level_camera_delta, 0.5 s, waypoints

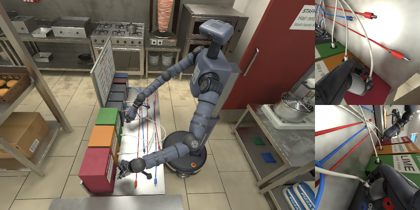R -193 951 780, -64 77 -2, 3 0 -100, 2, tips 18 35 124, 16 59 124, 7 45 62, -10 43 55, -22 42 50. L -174 937 335, -67 63 -40, 4 -50 -87, 2, tips 16 -36 123, 16 -60 125, 6 -45 62, -10 -43 56, -22 -42 51. Base. Camera 1002, 4 70 72, 100 -6 0

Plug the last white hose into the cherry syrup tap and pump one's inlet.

R483500503499495500498t502537480i507465481m500500501r500500500l500500500 L485499496499504498498t504466482i508538478m500500500r500500500l500500500 B500500500
